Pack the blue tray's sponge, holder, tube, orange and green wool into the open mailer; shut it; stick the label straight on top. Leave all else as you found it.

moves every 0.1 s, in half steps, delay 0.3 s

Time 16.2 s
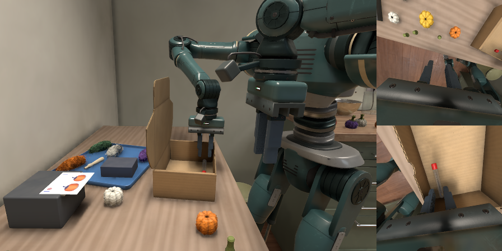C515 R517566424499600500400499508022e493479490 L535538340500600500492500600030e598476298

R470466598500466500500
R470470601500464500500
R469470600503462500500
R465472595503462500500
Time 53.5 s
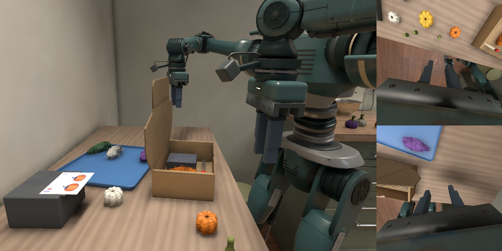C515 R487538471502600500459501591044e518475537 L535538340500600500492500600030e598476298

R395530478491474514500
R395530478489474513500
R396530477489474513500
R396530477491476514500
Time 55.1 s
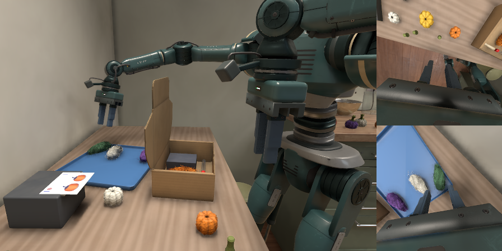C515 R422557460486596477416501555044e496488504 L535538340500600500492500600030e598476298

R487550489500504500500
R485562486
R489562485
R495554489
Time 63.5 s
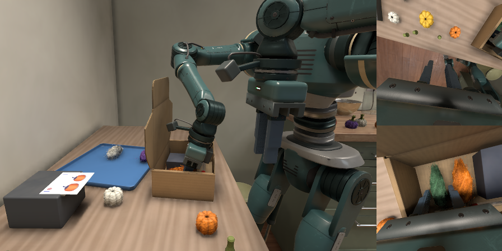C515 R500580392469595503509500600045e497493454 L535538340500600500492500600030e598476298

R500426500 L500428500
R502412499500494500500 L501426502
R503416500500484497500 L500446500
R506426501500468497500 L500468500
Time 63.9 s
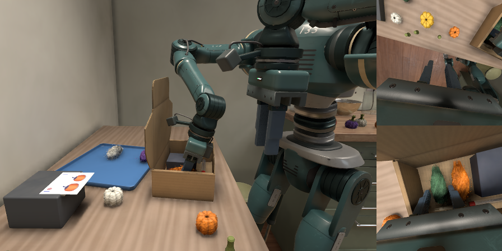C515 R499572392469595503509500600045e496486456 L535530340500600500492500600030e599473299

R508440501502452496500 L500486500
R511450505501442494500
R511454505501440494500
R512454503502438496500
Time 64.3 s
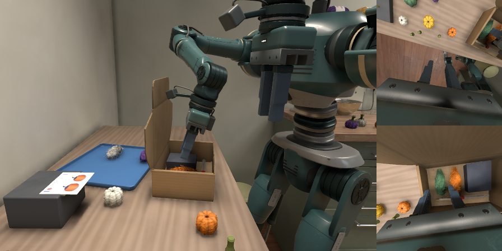C515 R501554393470595497490500600045e495476463 L535520340500600500492500600030e599471299

R512456503502436496500
R512456503502436496500e500482537
R512456506505436496500e502480530
R511456505505438496500
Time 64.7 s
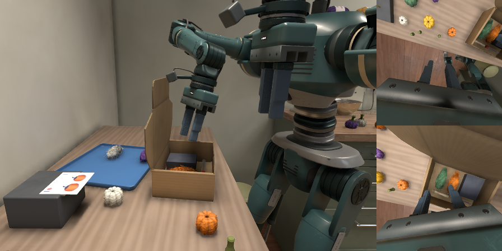C515 R503543394478596486446500584045e495471472 L535519340500600500492500600030e599471299

R512456503505438496500
R512456503503436498500
R512456503503436498500
R511458505504438499500
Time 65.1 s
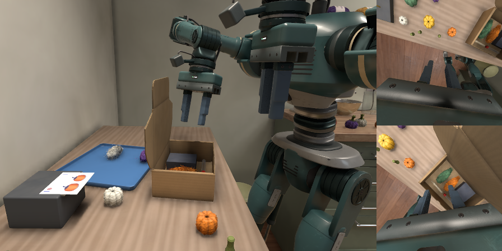C515 R506534395489597481413500549045e495468478 L535519340500600500492500600030e599471299

R511460505504440499500
R510466503504450499500
R507476502503466500500
R504488502502480499500
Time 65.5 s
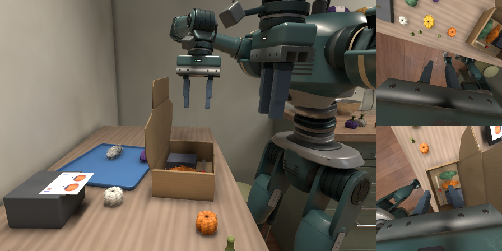C515 R509524396499598481400500503045e495467480 L535519340500600500492500600030e599471299

hold
R500500500
hold
hold
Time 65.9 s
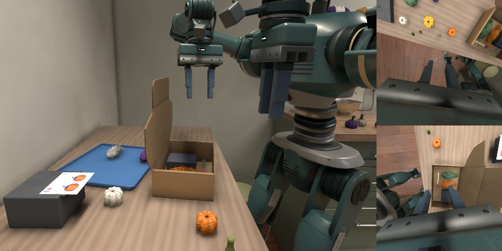C515 R510519397504598483402501480045e495467480 L535519340500600500492500600030e599471299

hold
L500502500
R500508500e502502499 L500508500e498502501
R500522500e502516499 L500522500e498514501
R500536500e500532500 L500536500e498530501
R499546498e500540500 L500546500e500540500
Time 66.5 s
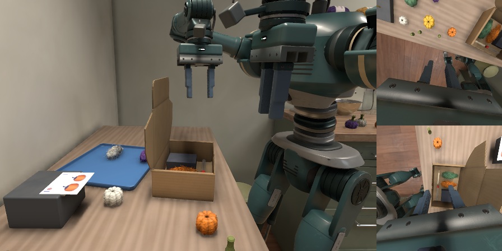C515 R510519397504598483402501480045e495467480 L535520340500600500492500600030e599471299

R500546500e500542500 L500548500e500544500
R500544500e500542500 L500544500e498542501
R500540500e500542500 L500538500e498540501
R500540500e500542500 L500538500e498540501
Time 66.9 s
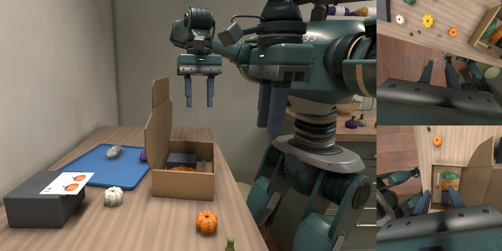C515 R510528396504598483402501480045e495476480 L535529340500600500492500600030e599479299

R500540500e500540500 L500540500e498542501
R500540500e500540500 L500542500e498542501
R500540500e500542500 L500542500e498542501
R500536500e500540500 L500536500e498540501
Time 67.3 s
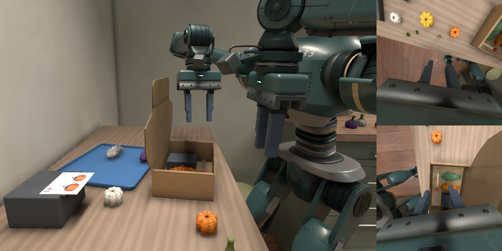C515 R510538396504598483402501480045e495485480 L535538340500600500492500600030e599489299

R500524500e503530500 L500522500e498532501
Re502514499 L500508500
R500500500
hold
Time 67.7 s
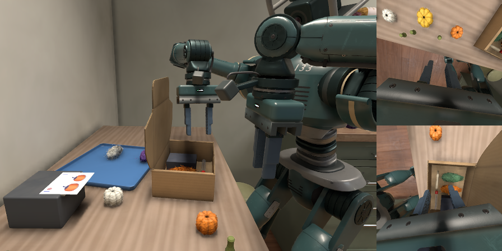C515 R510546396504598483402501480045e495493480 L535546340500600500492500600030e599497299

L500504500
hold
B499501499
B497504494
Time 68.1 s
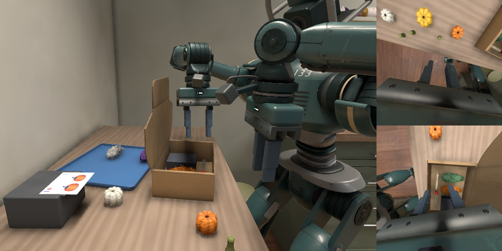C515 R510546396504598483402501480045e495494480 L535547340500600500492500600030e599497299

B494509485
B490516475
B486522465
B483527458
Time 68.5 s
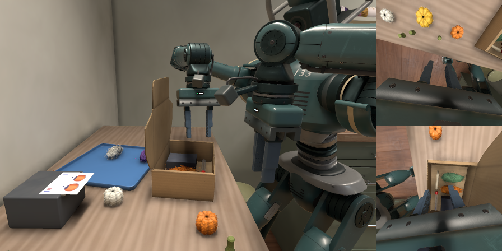C515 R511546397504598483402501482045e498494481 L535547340500600500493500600030e598497298

B481531451
B479533447
B478535445
B478535444
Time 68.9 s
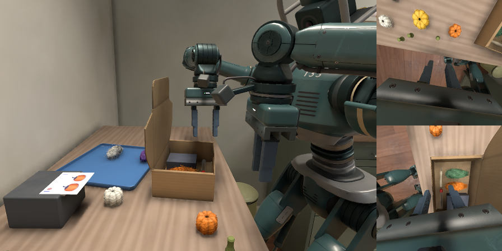C515 R517546400502598483400501493045e516494485 L534547341500600500504500600030e591497292

B479534446
B481532449
B482530453
B484525460
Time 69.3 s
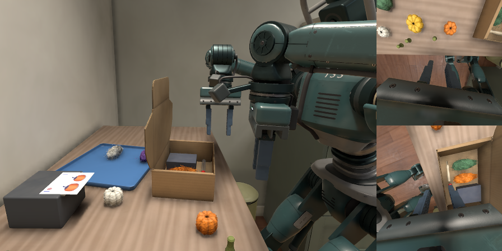C515 R527546404499598483401501510045e541494488 L534547342500600500521500598030e582497284

B487520468
B491514477
B495508487
hold
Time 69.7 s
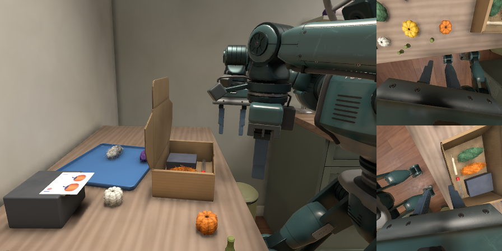C515 R535546405496598483403500524045e559494487 L534547343500600500535500594030e574497279

hold
R493494515502498499486 L495496504500494500500 B500500500
R485484531504498499500 L489492505500486500500
R472472553506496501500 L483486510500474500500
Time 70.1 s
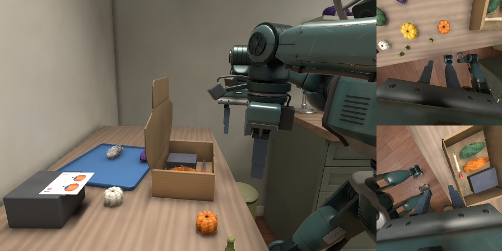C515 R537546405496598483404501527045e562494486 L534547343500600500538500593030e572497279

R463464574507494500500 L475482513500464500500
R456460586510492497500 L470478517500458500500
R454458590510492497500 L469476518500454500500
R453456591510492497500 L467476516500454500500
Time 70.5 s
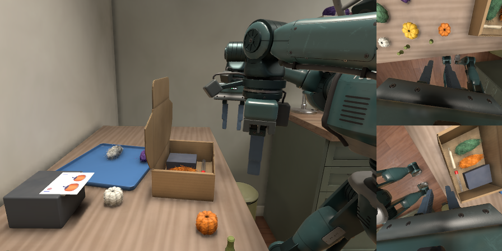C515 R533542414496599486403500524031e565493491 L531545345500600500523500597030e569496281

R453456591510492497500 L469476518500454500500e481476529
R450458584512492499500 L467476519500454500500e484472529
R441462572512494499500 L466476518500454500500e481482529
R426472551510494500500 L467476516500454500500e481486529
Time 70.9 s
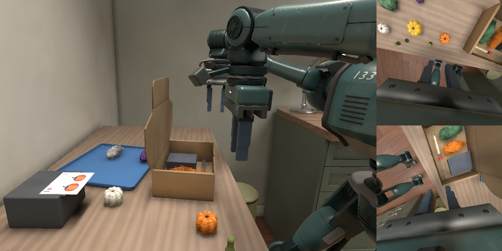C515 R522532434499600493402500518031e569491496 L524539349500600500489500599030e565491287

R411482528508494501500 L467478516500454500500e484482529
R407490511506494501500 L469478515500456500500e486484528
R410494502504496502500 L471478514500458500500e487482529
R427496499504496502500 L470478517500456500500
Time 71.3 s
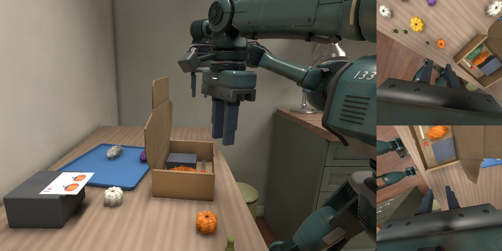C515 R508524448500600500401500513031e565488488 L516534353500600500455500589030e561487294

R449498498504496502500 L467476519500454500500
R472500498 L459478525500456500500
L448482530500456500500
L435488540498454501500
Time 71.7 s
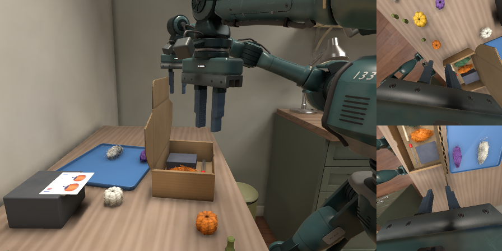C515 R491523448500600502400500510031e558489469 L509529356500600500427500568030e558483301

R499500498 L422492549497454502500
L420494550498458504500
L424496545498462504500
L441496535497470502500
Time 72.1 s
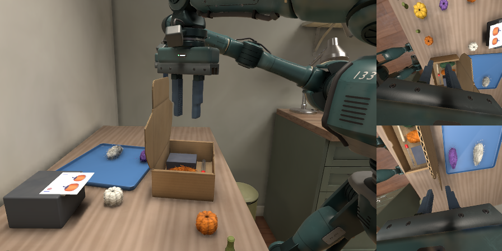C515 R488523448500600503400500510031e557489467 L497525364500600499408501539030e550482318

L459498525498480501500
L478500514500490503500
L491500504500496503500
hold
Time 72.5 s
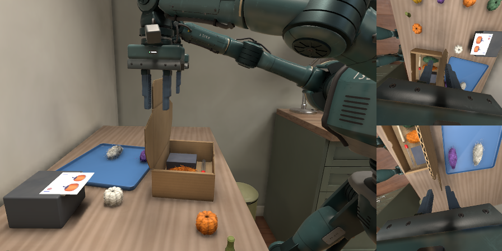C515 R488523448500600503400499510031e557489467 L482524373500600497401500513030e546485339

hold
R498510497 L496512498
R495522494 L492526496500500500500
R495540494 L492544496
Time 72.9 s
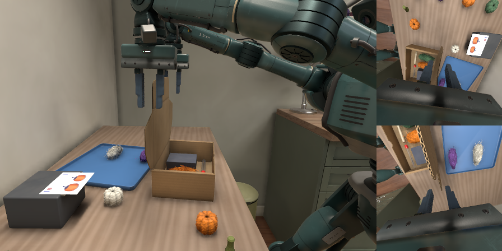C515 R488523448500600503400499510031e557489467 L480524374499600497400499509030e545485341

R496550495 L493554498
R499544498 L496546498
R500528500 L499528498
R501512502 L502512499
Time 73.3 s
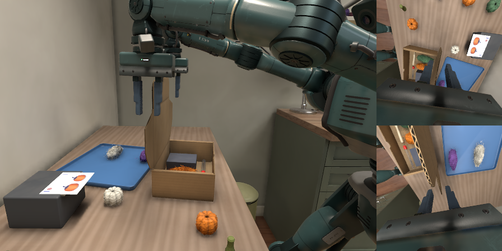C515 R487529447500600503400499510031e556493469 L479531373499600497400499510030e544489338

hold
R500500500 L500500500
hold
R500500500500498500470 L500500500500498500470
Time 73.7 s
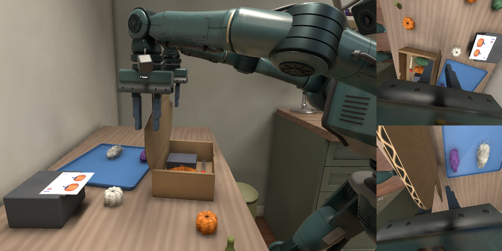C515 R487534447500600503400499510031e556494471 L479537373499600497400499510030e544491337

R500500500
R500500500500500500500
hold
hold
hold
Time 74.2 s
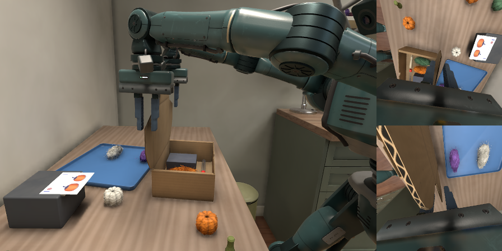C515 R487534447500600503400499509015e556494471 L479537373499600497400499509012e544491337

R500500500500502500500
R502500499500508500500 L501500502500494500500
R504500499500516500500 L503500500500484500500
R509500499500528500500 L508500501500472500500
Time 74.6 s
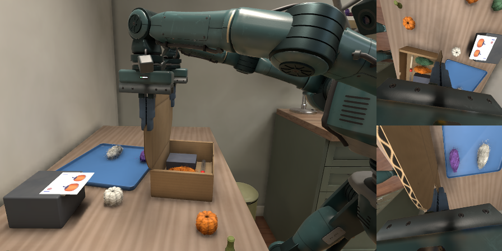C515 R487534447500600503400499509002e556494471 L479537373499600497400499509001e544491337

R512500496500538500500 L513500501500462500500
R514500495500544500500 L514500502502456499500e506486491
R514500492500548500500 L515500504502452499500e504486492
R514502492498548501500 L516500505500450500500
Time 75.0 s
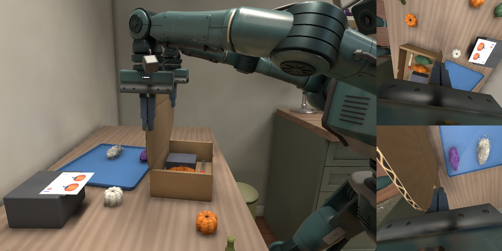C515 R489534447500600503403499526002e557494473 L480537373499600497400499493001e544490335

R513502491500548503500 L518500507501450502500
R515502489500550503500 L518502507501450502500
R516502488499550506500 L516500508502450503500
R515502487498548507500 L517502510504452505500
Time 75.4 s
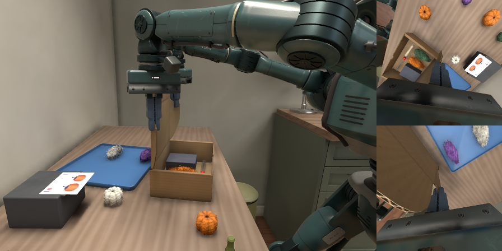C515 R492534445501600503418499558002e558493476 L483537374500600497409498458001e545487332

R515502487498548507500e513488521 L520502510504452505500
R515504487497550510500 L520502510505452506500
R515504484495548511500 L518504511506452508500
R515506484495548514500 L518504511506452508500
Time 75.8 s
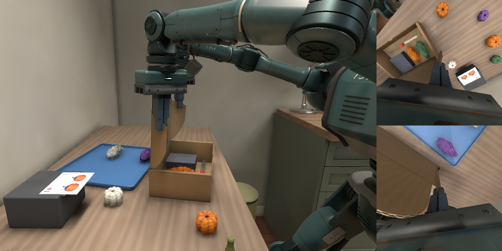C515 R495535443498600502445497583002e560492480 L487537376496600498431496428001e547484328

R515506484495548514500 L518506511507452510500
R515508484493546518500 L521508512509454513500
R517510485493544520500 L521510512511456515500
R521514487493536525500 L523514508511462522500e524474475
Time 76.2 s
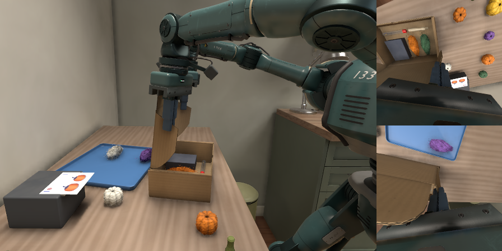C515 R499536439490600502479496598002e563490485 L491538379489599500461496408001e549480323

R525520490494528532500 L528520504510470527500e529470472
R532528494497518540500 L532526499509480536500
R535534497500510544500 L534534495508490541500
R535540497501504546500 L534540492505494544500e512494476
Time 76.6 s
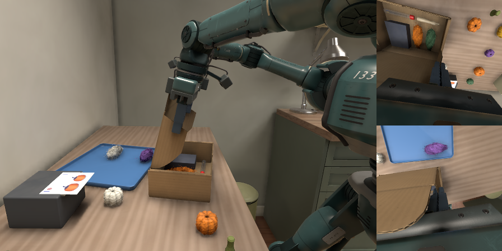C515 R503538436474596503509500600002e567489493 L496541381473596503490500400001e555475317

R532544499503502548500 L531544492503496545500e492524479
R527546500503500548500 L524548492503496545500e476546488
R524548500504500546500 L519548491503496545500
R520548500503500545500e480540490 L512548493502496543500
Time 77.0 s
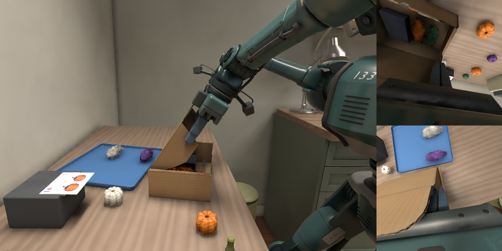C515 R511546435443582506514503599002e572490500 L504548381442581506495504400001e557474311

R516546501502500540500 L508546494502496540500
R511536502501500532500 L504536495502496530500
R507524500500500520500 L499522496501496519500
R503514500500500510500 L498512497499496508500
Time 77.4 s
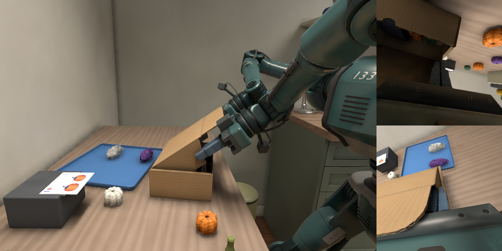C515 R515555434418556508513505599002e569498499 L509558380417556509493506400001e550485315

L496506495498496501500
R501502502 L495502496
hold
R501502502499498498540 L495500496499496498540
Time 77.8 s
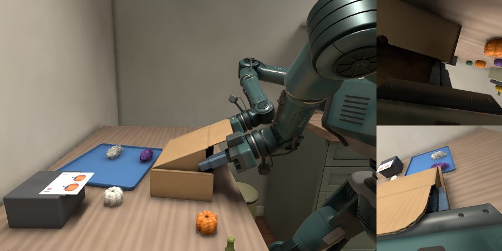C515 R517560434411544509513506599002e566503497 L510562380411544510492507401001e547490318

R501502502499498498540 L495500496499496498540
R500498500499498498540 L496496498498498497540
R506490498500500497540 L509490499499498496540
R516482498499500496540 L521482495500498493540
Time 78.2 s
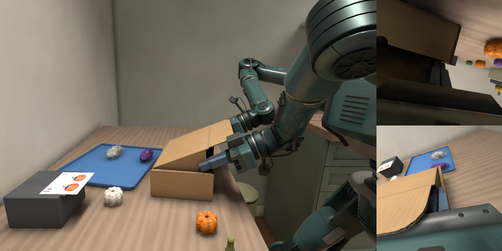C515 R517560434411545508512506599011e567503498 L510562380411544510493507400006e547490318

R533474498497500490540e512474506 L529472486499502488540e524466472
R543468498497502482540e517464510 L532466472503504483538e540458443
R543474498494502472540e524466520 L517468445507508475500e570466395
R537482500490502463500e533470528 L499474427508512467500e596494353
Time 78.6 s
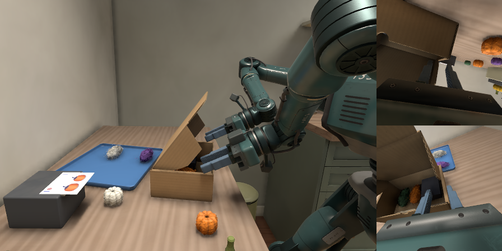C515 R520557434413548507512507599047e568500499 L513559379413548509494506400042e550486314

R534482500488502457500e534472527 L483480426512514462500e603532356
R535478494486502453500e531472522 L468480439513516461500e586550390
R533474488486502451500e524474512 L445480468512516462500e535542450
R534470485486502451500e515480504 L426482497510516463500e485518503
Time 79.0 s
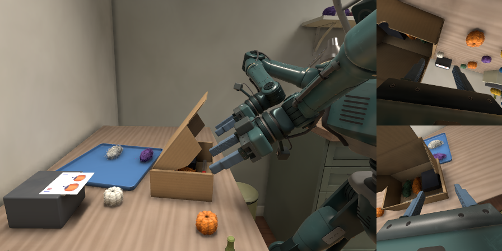C515 R529552434426567505515509598083e575493504 L515553366426565517489513401076e569485287

R535468484486502451500e507486500 L415486515510514463500
R536468481486502451500e499490496 L410484523509514464500
R528466474489500454500e488492484 L414484528508514467500
R517464465488500457500e478492474 L421490530508512467500
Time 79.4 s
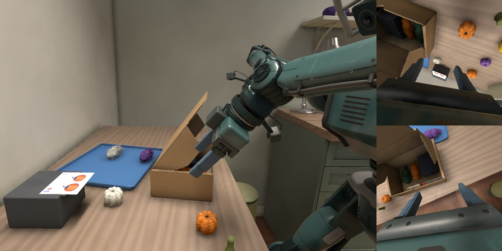C515 R537545431455589498520513597091e578488505 L502549361450581531484526405076e569489284

R498460450488502459500 L435508543507510472500
R479458434490502463500 L449526559507508480500
R469458424492500466500 L462544570505506484500
R464456420491500467500 L472554577503504488500
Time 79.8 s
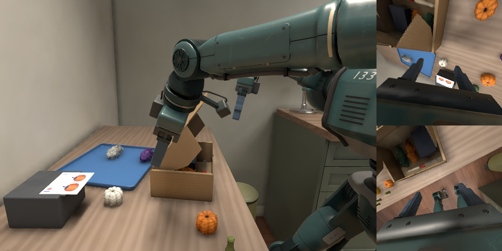C515 R542537425488599489525514596091e573486499 L483546368476589539483536408076e553492301

R464454423491502467500 L477556581503502490500
R464458427492502471500 L478554575501502492500
R470466442494502478500 L484542559502502493500
R480478463495502484500 L489528540502502496500
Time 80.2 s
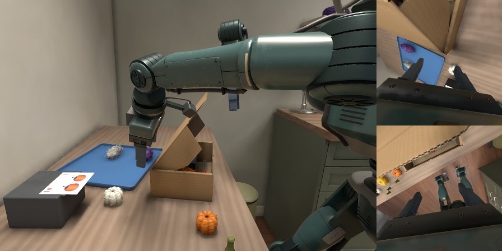C515 R535527408515597482529513595091e562486479 L476557384489589544483542411076e543501320

R490488480 L494514519
L498504507
hold
hold
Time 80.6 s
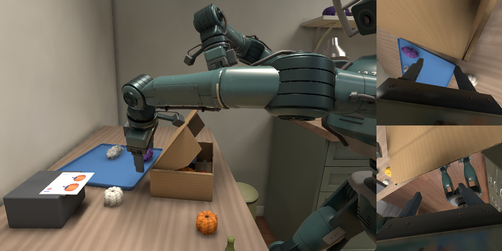C515 R530520397531593478531512594091e558486466 L473565396495589545484544411076e540508333

hold
hold
R482492503 L501502502
R463484507500498503500 L504504505500498500500
R449482508501498504500 L506508508
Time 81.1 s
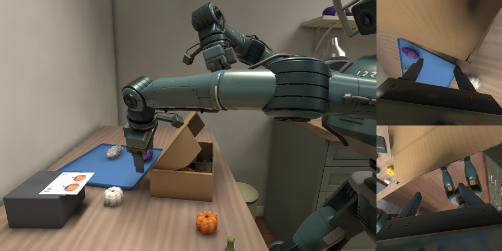C515 R530520396530593478532512594091e558486466 L473565396494589545484544411076e540508333

R444486508 L508510514
R465508503 L509512519
R490532497 L506514522
R516546495500498500500 L504518526500498500500
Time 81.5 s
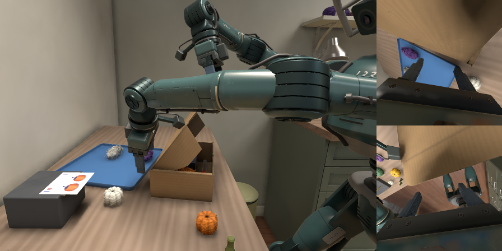C515 R521517398529593478531512594091e557486458 L474566397494589545485544411076e540508333

R534552495500500497500 L504520526
R544556495500500493500 L507520527
R548558495498500494500 L508518524
R545560494498500494500 L509514519
